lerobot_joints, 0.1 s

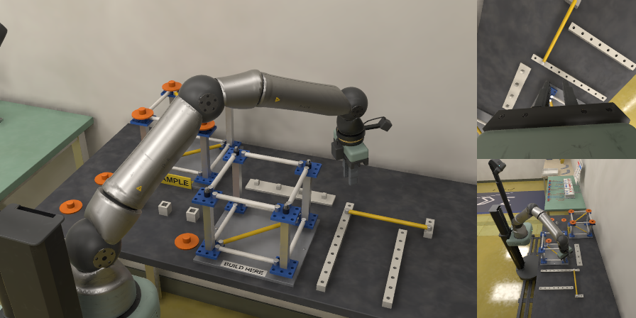R joints 33 42 -20 68 19 65 1, 526 -447 192, 13 -5 -99, -81 -58 -8, 24. Torso joints 530. Base. Camera -714 -633 1032, 78 31 -54, 36 -93 -2
{"j1.pos": 32.5, "j2.pos": 42.2, "j3.pos": -20.1, "j4.pos": 67.8, "j5.pos": 18.7, "j6.pos": 65.3, "j7.pos": 1.1, "grip.pos": 22, "t1.pos": 529.9, "forward.pos": 0.0, "left.pos": 0.0, "turn_left.pos": 0.0}

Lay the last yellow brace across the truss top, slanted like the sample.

{"j1.pos": 31.2, "j2.pos": 47.5, "j3.pos": -22.9, "j4.pos": 62.5, "j5.pos": 20.5, "j6.pos": 63.9, "j7.pos": 13.8, "grip.pos": 22, "t1.pos": 529.9, "forward.pos": 0.0, "left.pos": 0.0, "turn_left.pos": 0.0}
